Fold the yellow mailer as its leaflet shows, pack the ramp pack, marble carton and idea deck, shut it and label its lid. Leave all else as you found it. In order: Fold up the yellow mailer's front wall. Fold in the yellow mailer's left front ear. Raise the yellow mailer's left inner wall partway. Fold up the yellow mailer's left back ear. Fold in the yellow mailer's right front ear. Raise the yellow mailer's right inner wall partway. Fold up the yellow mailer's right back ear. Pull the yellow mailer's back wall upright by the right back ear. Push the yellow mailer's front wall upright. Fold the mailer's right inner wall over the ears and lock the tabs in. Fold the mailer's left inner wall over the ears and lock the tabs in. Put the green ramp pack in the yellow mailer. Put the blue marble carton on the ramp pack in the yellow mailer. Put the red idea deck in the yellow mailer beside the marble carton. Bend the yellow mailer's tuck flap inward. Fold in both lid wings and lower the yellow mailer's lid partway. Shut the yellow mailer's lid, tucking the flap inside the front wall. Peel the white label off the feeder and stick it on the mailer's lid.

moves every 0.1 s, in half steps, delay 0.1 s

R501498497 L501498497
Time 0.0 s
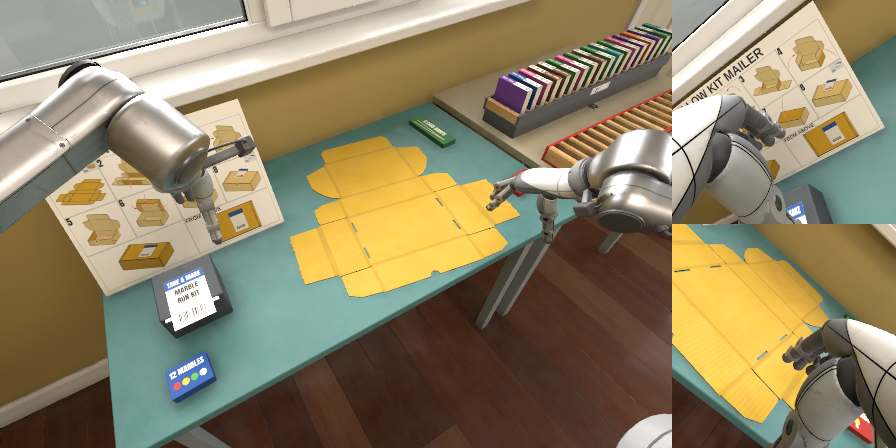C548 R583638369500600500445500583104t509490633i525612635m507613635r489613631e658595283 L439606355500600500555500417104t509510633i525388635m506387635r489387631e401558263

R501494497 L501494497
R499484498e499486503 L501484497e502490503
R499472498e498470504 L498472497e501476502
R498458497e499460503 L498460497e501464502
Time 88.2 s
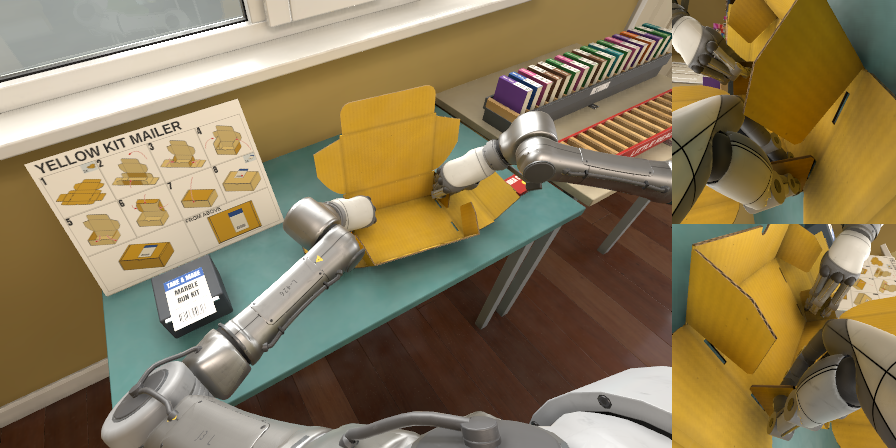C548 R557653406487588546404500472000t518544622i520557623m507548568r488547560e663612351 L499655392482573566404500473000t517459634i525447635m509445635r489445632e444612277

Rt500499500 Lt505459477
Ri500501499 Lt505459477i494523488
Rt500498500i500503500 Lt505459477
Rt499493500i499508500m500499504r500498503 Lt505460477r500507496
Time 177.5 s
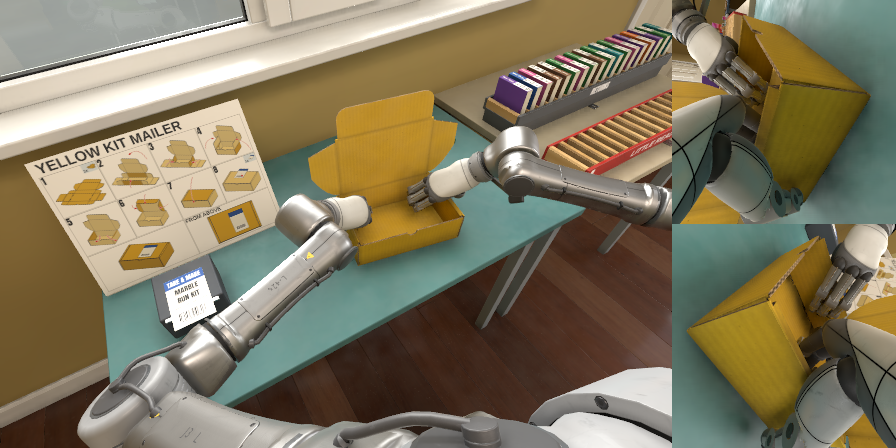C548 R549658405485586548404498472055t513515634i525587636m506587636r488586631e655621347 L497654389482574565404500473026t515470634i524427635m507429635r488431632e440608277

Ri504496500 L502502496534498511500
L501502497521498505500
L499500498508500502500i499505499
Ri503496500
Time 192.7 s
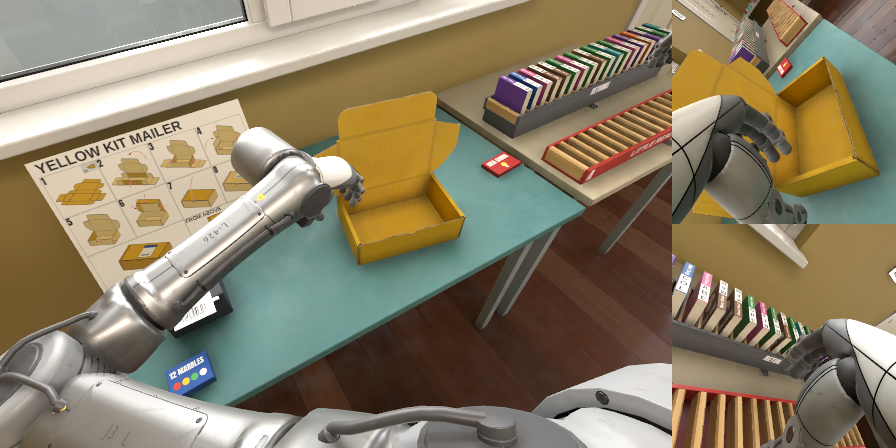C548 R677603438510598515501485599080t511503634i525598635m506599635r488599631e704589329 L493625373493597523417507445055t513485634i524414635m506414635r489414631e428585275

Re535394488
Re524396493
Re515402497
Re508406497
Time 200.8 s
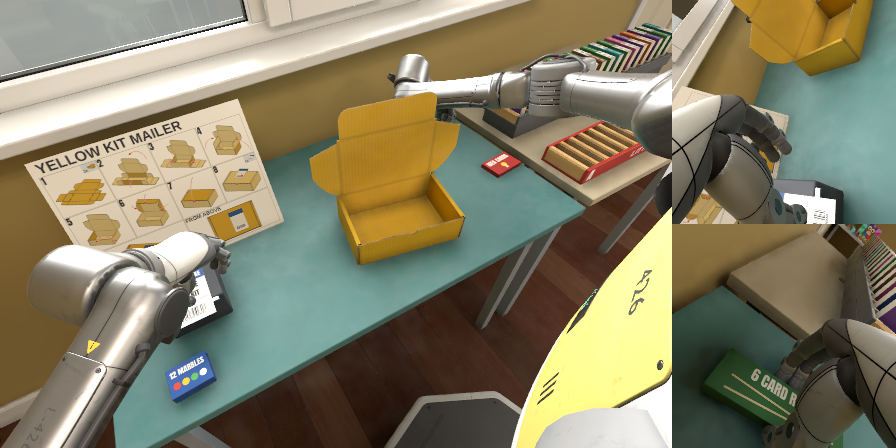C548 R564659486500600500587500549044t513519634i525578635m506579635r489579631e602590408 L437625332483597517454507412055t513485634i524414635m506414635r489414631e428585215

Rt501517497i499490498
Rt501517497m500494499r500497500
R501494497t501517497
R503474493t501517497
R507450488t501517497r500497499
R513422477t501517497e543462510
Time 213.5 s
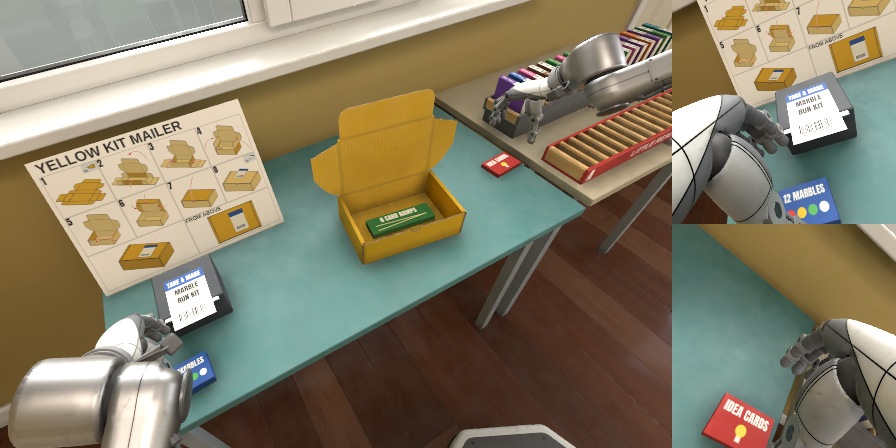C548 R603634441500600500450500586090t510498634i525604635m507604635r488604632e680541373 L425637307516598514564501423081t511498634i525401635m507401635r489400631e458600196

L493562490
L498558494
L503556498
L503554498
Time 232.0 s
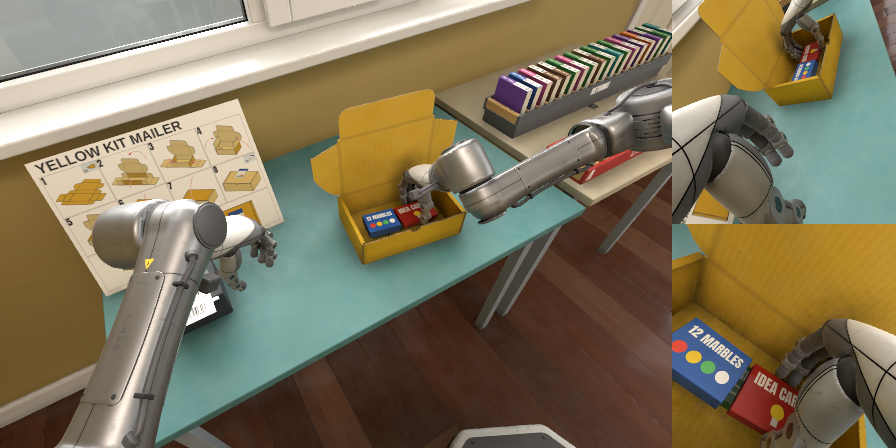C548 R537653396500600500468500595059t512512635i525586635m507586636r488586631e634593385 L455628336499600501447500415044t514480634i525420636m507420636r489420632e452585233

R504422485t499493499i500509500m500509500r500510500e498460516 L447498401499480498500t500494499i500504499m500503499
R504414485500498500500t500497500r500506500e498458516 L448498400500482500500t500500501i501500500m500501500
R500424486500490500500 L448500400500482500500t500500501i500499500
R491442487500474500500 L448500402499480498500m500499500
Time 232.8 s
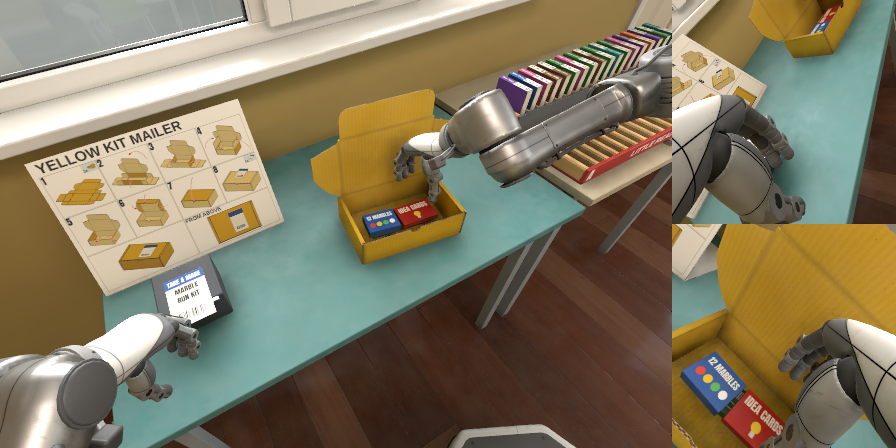C548 R535631391500600500445500583075t511505634i525596635m507596636r488597631e637579389 L433628295500600500473500404040t514477635i525421635m507422635r489421632e451581191

R483494492500460500500 L497500492
R484496494500460500500
R484496494498462501500
R484494494498462501500e502474506
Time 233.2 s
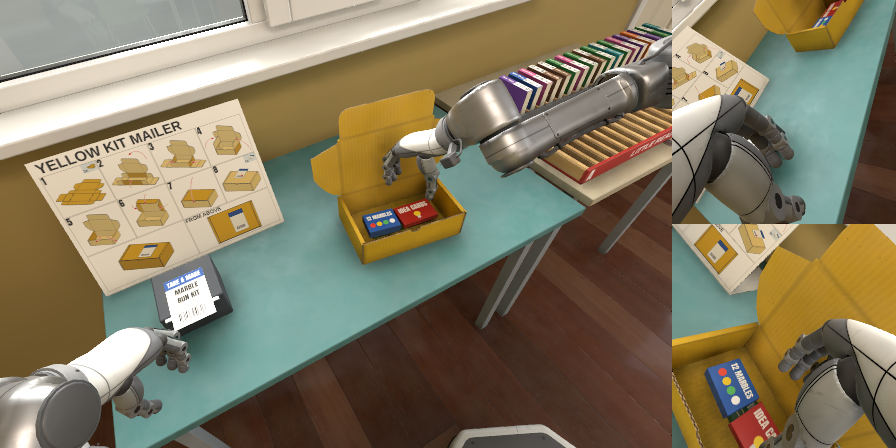C548 R531630389501600500423500564075t511505634i525596635m507596636r488597631e638575390 L431628293500600500475500403040t514477635i525421635m507422635r489421632e452580186

R484494491498462501500
R483494492501462502500
R484496494501462502500
R484496494500462500500
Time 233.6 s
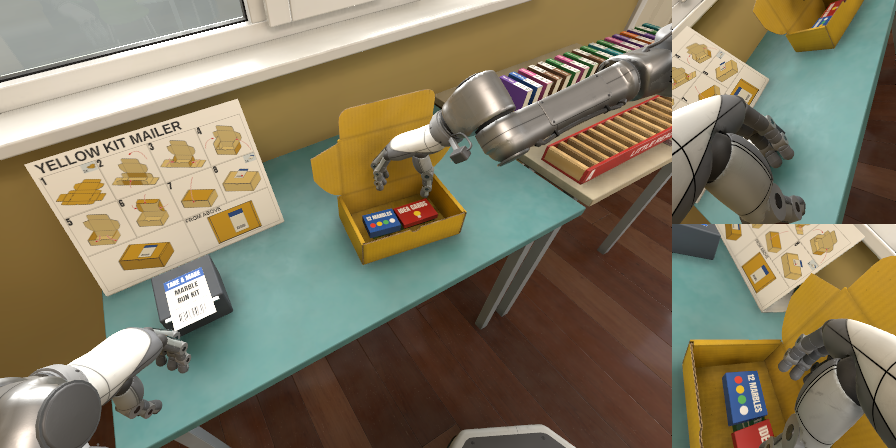C548 R527629388500600501408500540075t511505634i525596635m507596636r488597631e638571391 L431628293500600500475500403040t514477635i525421635m507422635r489421632e452580186

R483496492498460501500
R483494492498460501500
R483494492500462500500
R483494492500462500500
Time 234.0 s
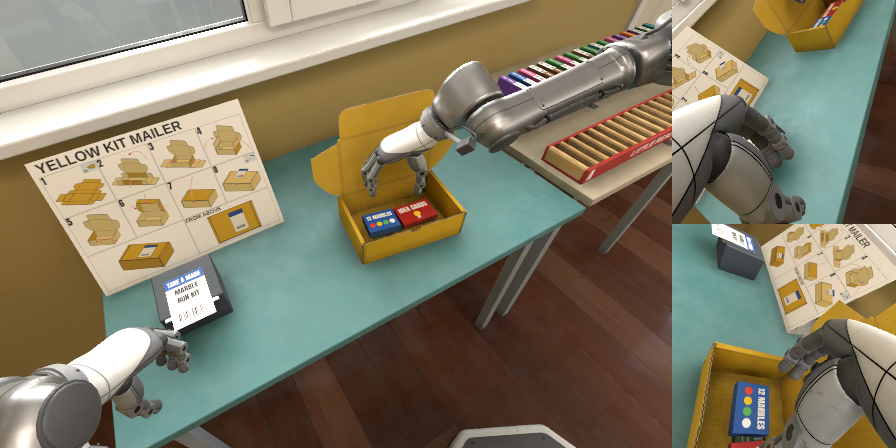C548 R523628387500600500401500512075t511505634i525596635m507596636r488597631e636566392 L432628293500600500475500403040t514477635i525421635m507422635r489421632e452580187

R483496492498462501500
R483494492498462501500
R484494494500462500500
R483496492500460500500
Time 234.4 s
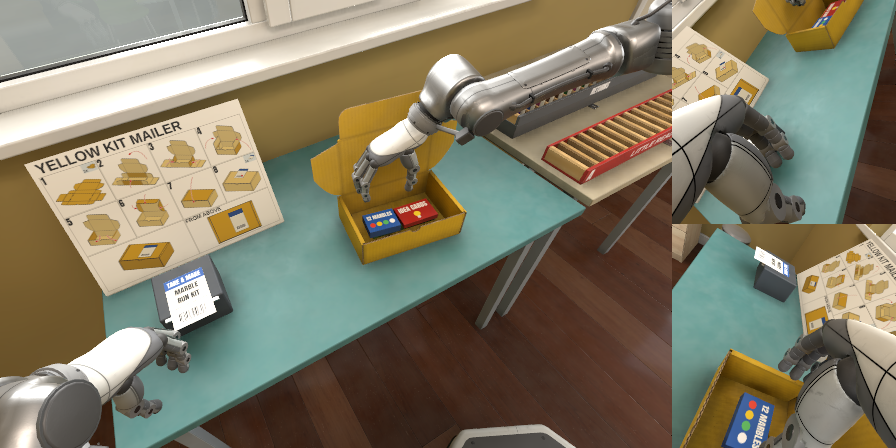C548 R519628385500600500401500484075t511505634i525596635m507596636r488597631e631562393 L432628293500600500475500403040t514477635i525421635m507422635r489421632e452580187

R486496493501470502500
R494496495501484502500
R502498499500496500500
hold
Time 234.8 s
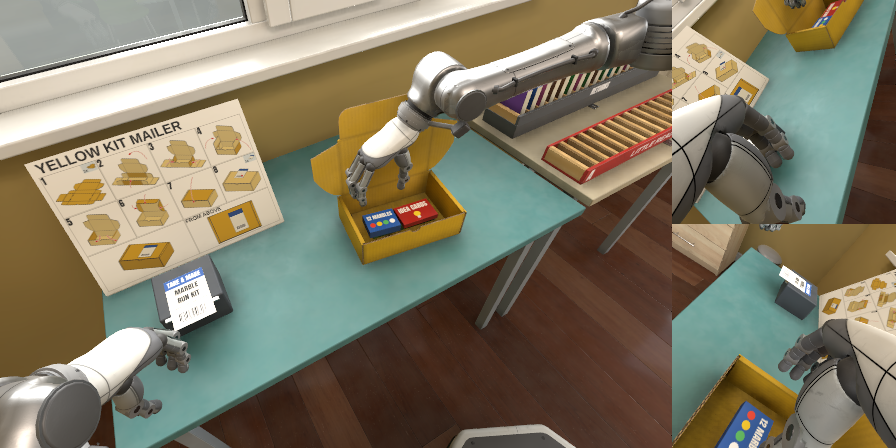C548 R516628384500600500406500467075t511505634i525596635m507596636r488597631e626560394 L431628293500600500475500403040t514477635i525421635m507422635r489421632e452580187

hold
R502498499
hold
R504500499
L503498501
R503500501
hold
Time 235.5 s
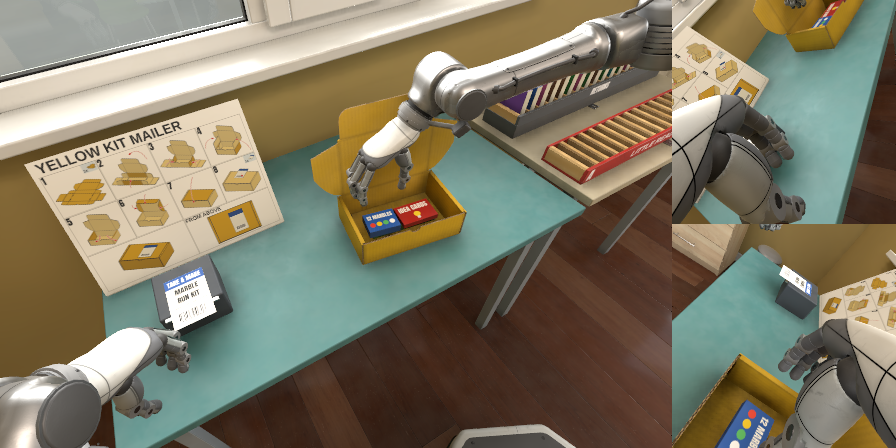C548 R517628385500600500406500467075t511505634i525596635m507596636r488597631e626560394 L432628293500600500475500403040t514477635i525421635m507422635r489421632e452580187

R502498499
B500500499
B500501492
B501502479
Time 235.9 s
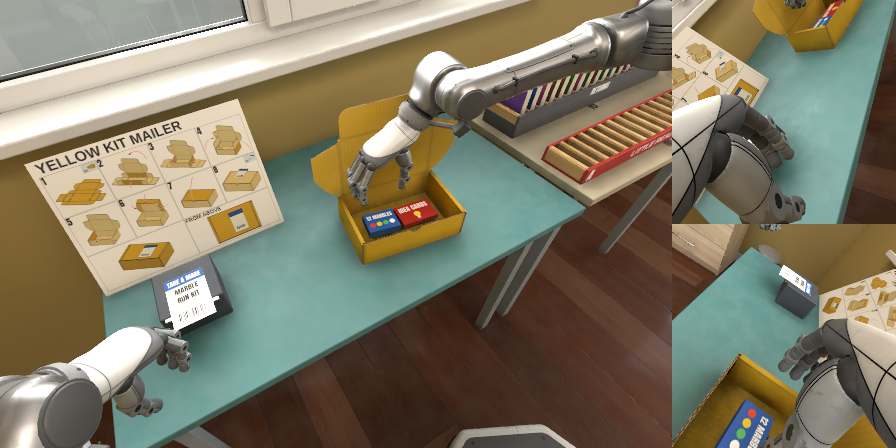C548 R517628385500600500406500467075t511505634i525596635m507596636r488597631e627560394 L432628293500600500474500403040t514477635i525421635m507422635r489421632e452580187

B502503464
B503504451
B503505440
B504506432
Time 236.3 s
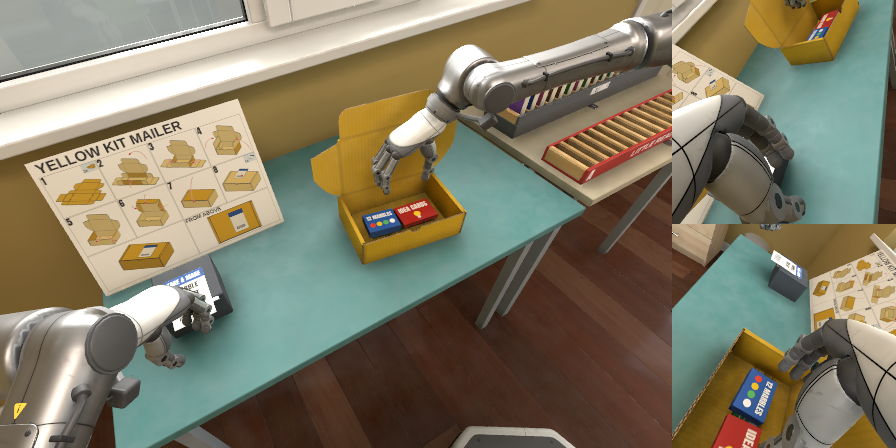C548 R533628393500600500402500478075t511505634i525596635m507596636r488597631e640560390 L437628312500600500463500407040t514477635i525421635m507422635r489421632e446580200

B504506427
B504506425
B504506427
B504506433
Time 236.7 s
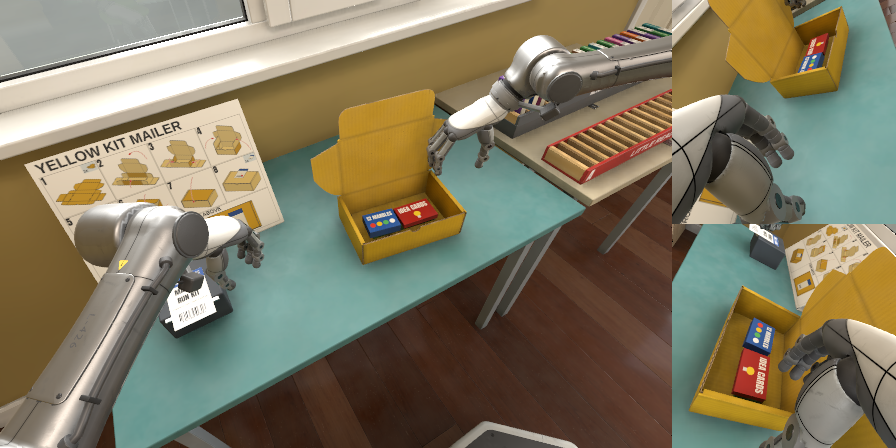C548 R559628401500600500400500497075t511505634i525596635m507596636r488597631e667560377 L451628339500600500447500415040t514477635i525421635m507422635r489421632e438580232

B503505442
B502504454
B502503468
B501501483
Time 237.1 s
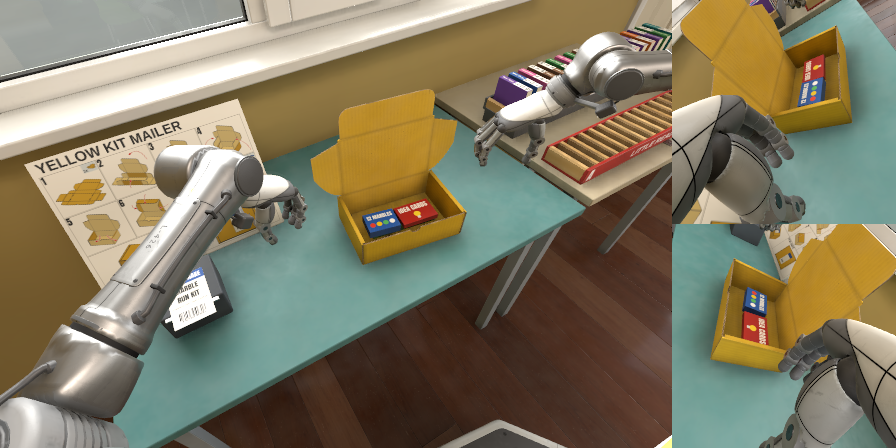C548 R587628405499600500401499515075t511505634i525596635m507596636r488597631e687560363 L469628364500600500432500427040t514477635i525421635m507422635r489421632e437580259

hold
hold
hold
hold
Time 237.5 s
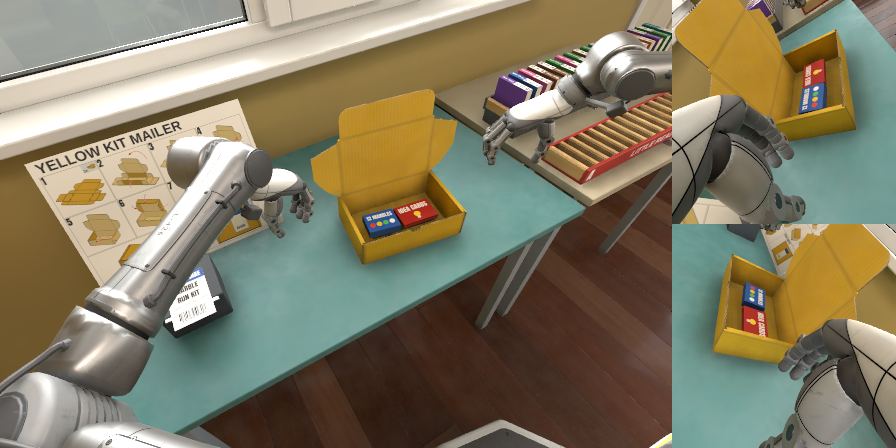C548 R590628405500600500401500517075t511505634i525596635m507596636r488597631e690560360 L471628366500600500431500428040t514477635i525421635m507422635r489421632e437580263

R496496498501502502500t500498500 L500498500499498498500
R474478494503514505500t500501500i500496500m500496500r500496500 L499492506499488491500
R449456486508528509500t501505500i500493500m500493500r500493500 L498484511500476483500
R434444482511534512500t501509500i500490500m500490500r500490500 L496480512500470478500
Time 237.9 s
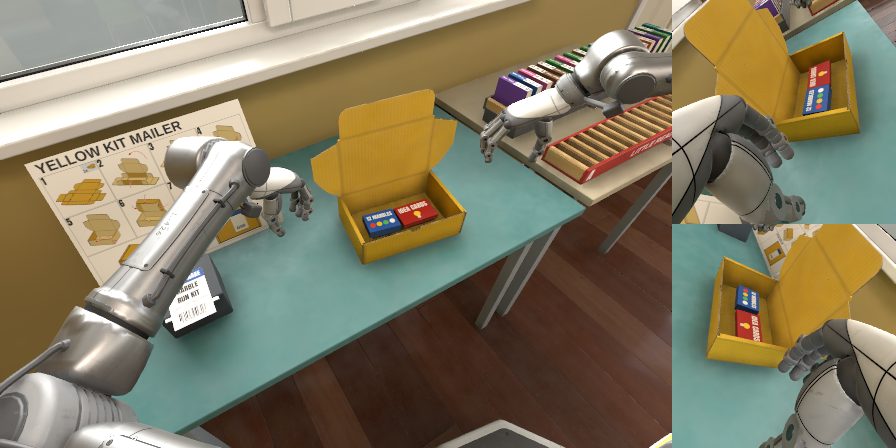C548 R586625404498600502403497523072t511505634i525594635m507594636r488594631e690560360 L471627367504600500435502424040t514477635i525421635m507422635r489421632e437580263

R430444480510534515500t502509500i500490500m500490500r500490500 L495480513500470478500
R432448481510534515500t502509500i500490500m500489500r500490500 L496482515500470478500
R431446484510536515500t502509500i500495500m500494500r500495500 L498482516500470478500
R432446486512536514500t502510500i500495500m500494500r500495500 L497482514499470477500
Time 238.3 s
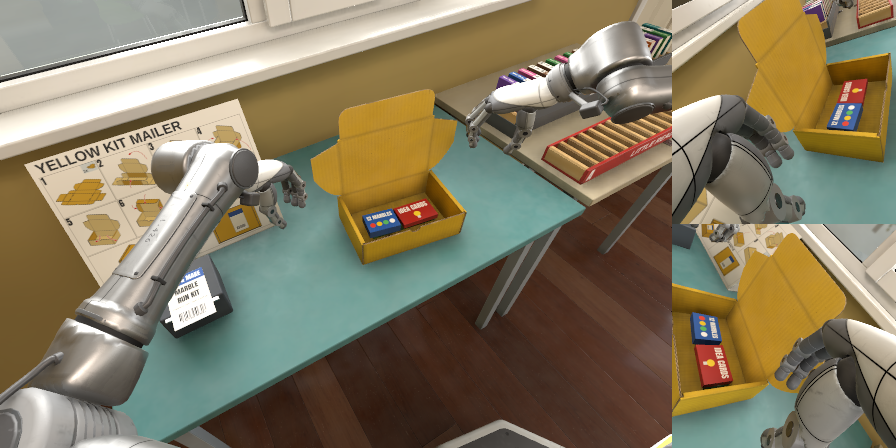C548 R571613401490599510412486546048t513517634i525581636m507580636r489582632e686566362 L470623370520598502455511411040t514477635i525421635m507422635r489421632e437581261

R431444484511536512500t500503499i500496499m500497499r500496500 L497482514499470477500
R432444481510534515500t501516496i499487497m499492498 L497482514500470478500
R433444483510534515500t500501500i500498500m500499500 L499482513500470478500
R433448483511534512500t500504500i500499501m500499500 L499484513500470478500
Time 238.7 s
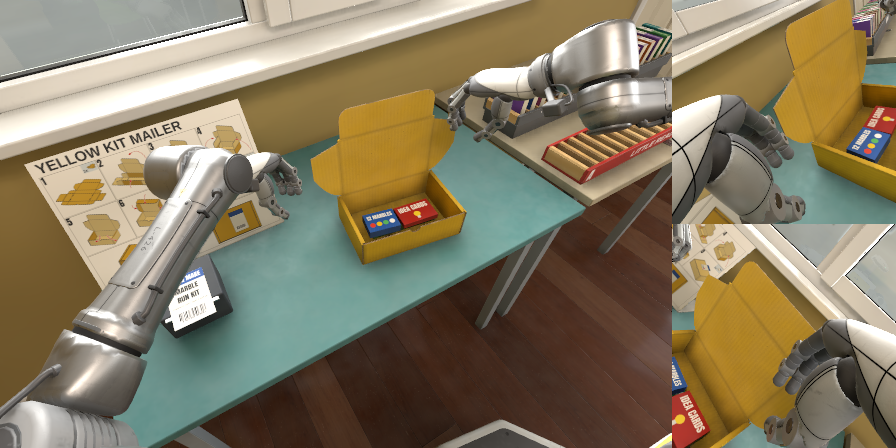C548 R557602399484596521429474565027t515530632i525571634m506573634r489577632e673574366 L470620374535593507477515404040t514477635i525421635m507422635r489421632e437583259

R431448484511536512500t499495502i500505502m500503501e392510526 L499482513500470478500
R424446491510536510500 L499482513500470478500
R417448503508532509500i500502500 L498482511500470478500
R415458521505526507500t500499500 L499482513500470478500
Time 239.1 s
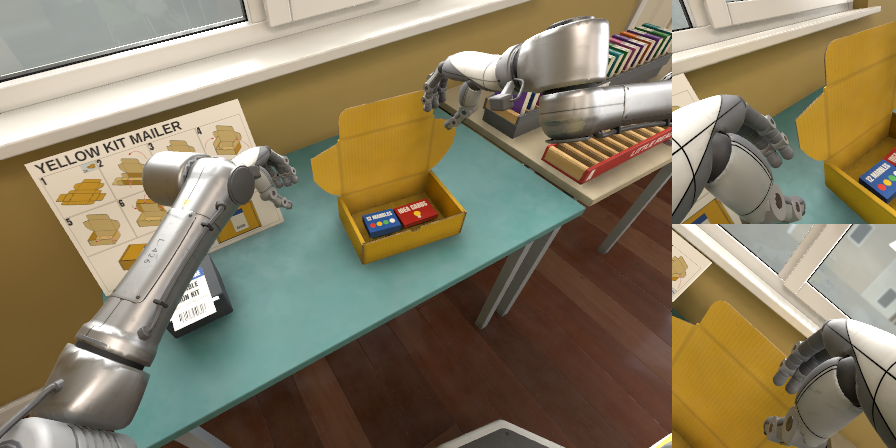C548 R541591397482593531451464579034t514526634i525576636m506576635r489577632e652577371 L470616377547587515502517401040t514477635i525421635m507422635r489421632e437585257

R422470539499518503500 L499484513500470478500
R444482538497510499500 L502484513499468477500
R465490531e461478503 L502482513499468477500
R478494525500500500500 L503480512500470478500
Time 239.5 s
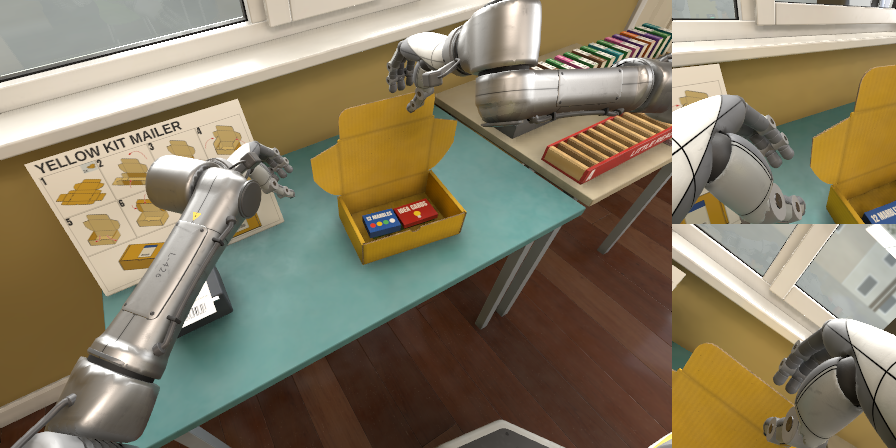C548 R526586404485593533461464585035t514525634i525576635m506576635r489577632e631574373 L470613381557578526526513404040t514477635i525421635m507422635r489421632e439590255

R480494524497500499500 L503482512500470478500
R477496523 L502486513500470478500
R477494520499502498500 L503488515500470478500
R487496513500502500500 L510490518500470478500
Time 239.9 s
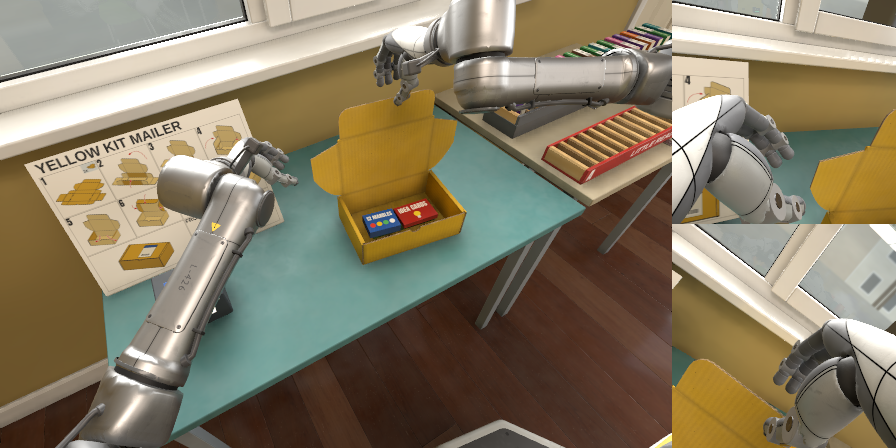C548 R521585409486594531461466585035t514525634i525576635m506576635r489577632e625570373 L470609384561569539548507413040t514477635i525421635m507422635r489421632e442597255

L517498522498472479500
L527510525498482487500
L531520525
L523518516
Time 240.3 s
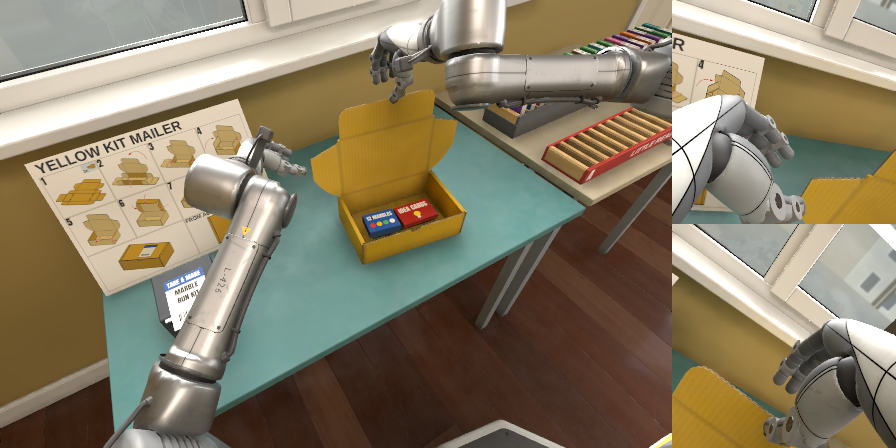C548 R520584410486594531461466586035t514525634i525576635m506576635r489577632e623570373 L473610390562562548562499421040t514477635i525421635m507422635r489421632e448606260

hold
hold
hold
hold
hold
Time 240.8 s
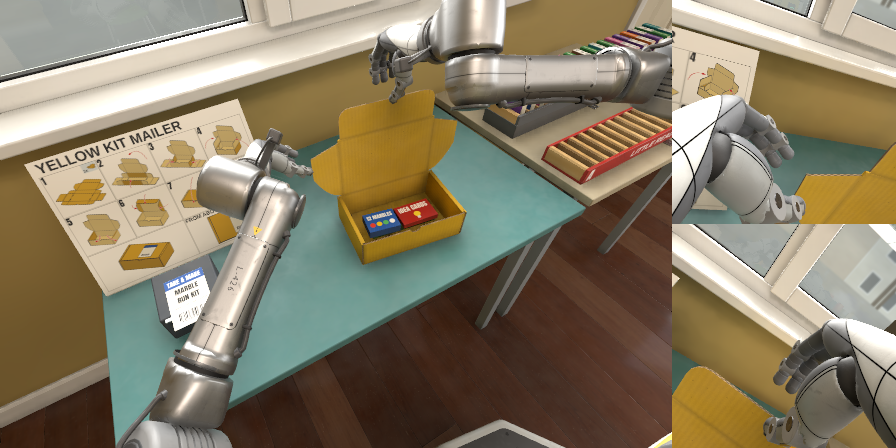C548 R520585410486594531461466586035t514525634i525576635m506576635r489577632e623570373 L475612391562562548562499421040t514477635i525421635m507422635r489421632e450608262

R504498499
L504496499
R504498499
hold
hold
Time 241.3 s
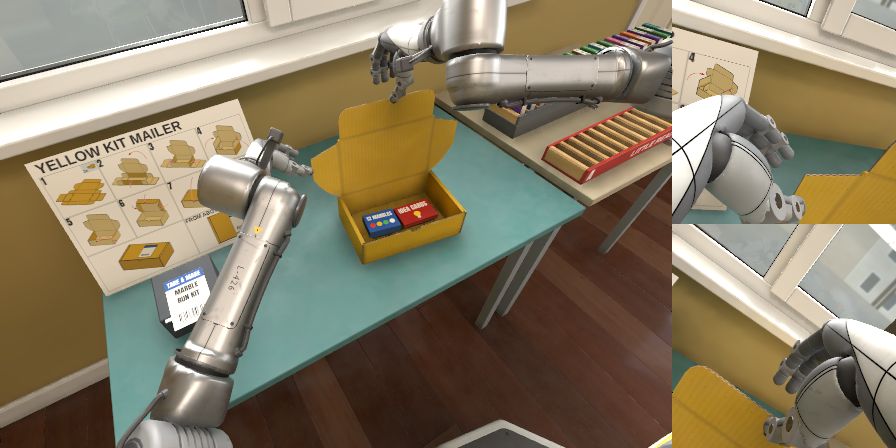C548 R520585411486594531461466586035t514525634i525576635m506576635r489577632e624570373 L475611391562562548562499421040t514477635i525421635m507422635r489421632e450609262

hold
Re491522494
Re475562481
R503498498e460590467
Re449594457
